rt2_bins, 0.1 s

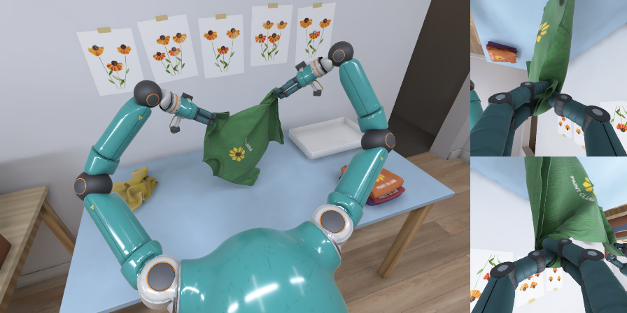R 535 -273 473, 52 60 -61, -76 65 -1, 0, tips 0 1 140, 12 0 142, -12 8 146. L 497 -3 447, 32 -72 -62, 91 41 0, 0, tips 0 3 140, 12 -7 144, -12 -8 145. Base. Camera -246 116 843, 77 -20 -60, -30 -95 -6

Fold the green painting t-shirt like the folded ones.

0 126 127 124 127 129 138 255 128 128 128 128 128 128 128 128 128 131 132 133 127 128 125 255 128 128 128 128 128 128 128 128 128 128 128 128
